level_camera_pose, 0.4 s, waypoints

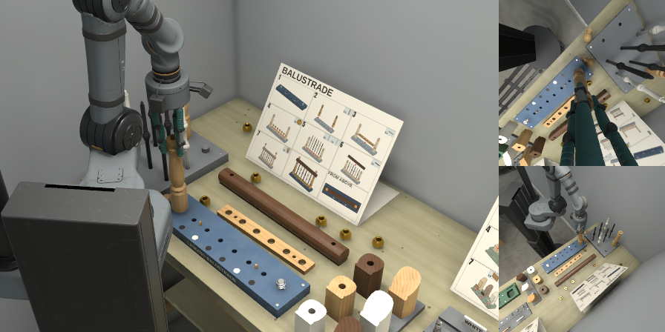R -197 984 1309, 0 100 0, -68 0 73, 34. Base. Camera 2083, -1 63 78, 100 1 0
R451746577500600500432500573034 B500500500

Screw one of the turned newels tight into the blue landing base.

R451746578500600500453500588028
